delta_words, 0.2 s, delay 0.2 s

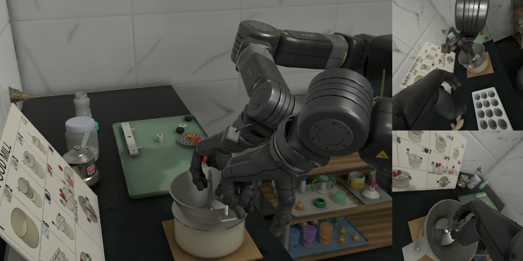R 25 456 747, -6 100 2, -79 -6 61, 22, tips 15 28 124, 24 66 125, 6 65 125, -10 40 66, -21 39 60. L 86 364 515, 0 100 1, 65 1 -76, 44, tips 15 -18 124, 24 -77 125, 7 -76 126, -10 -40 66, -22 -39 60. Base. Camera 589, 0 41 91, 100 1 0

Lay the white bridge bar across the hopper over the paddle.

R left 3 up 51 away 5 ccw 3 open 15t500492500i500508500m500508500r500500500l500500500 L right 0 close 1t500500500i500501500m500500500r500500500l500500500 B500500500
